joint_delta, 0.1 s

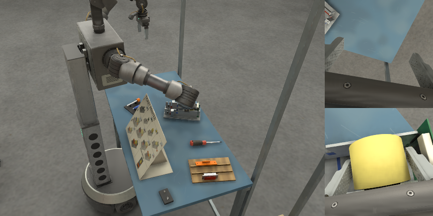R joints 72 46 -123 100 -3 -16 -116, 533 -220 906, 45 48 -75, 84 -52 17, 86. L joints 136 24 -96 129 -71 40 -160, 361 140 1333, 0 0 -100, 0 100 0, 110. Torso joints 896. Base. Camera -248 -1452 2124, 33 69 -64, 91 -42 0

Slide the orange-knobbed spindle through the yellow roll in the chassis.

R515525498531491495497509 L500500501501501500502500 B500500500
